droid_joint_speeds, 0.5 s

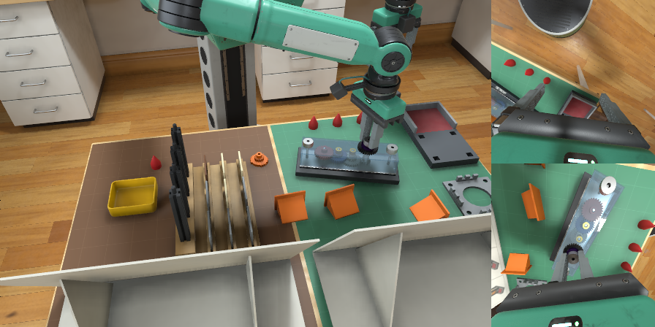R joints 105 8 -112 77 -71 74 154, 643 22 93, 0 0 -100, -100 1 0, 21. L joints 91 54 -80 126 97 -98 73, 451 218 153, 0 0 -100, 0 100 0, 110. Torso joints 521. Camera 1158 -494 673, -67 29 -68, 43 90 -5

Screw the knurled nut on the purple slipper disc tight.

[-0.02, 0.00, 0.03, -0.01, -0.03, 0.02, -0.31, 0.60, 0.00, 0.00, 0.00, 0.00, 0.00, 0.00, 0.00, 0.00, 0.000]
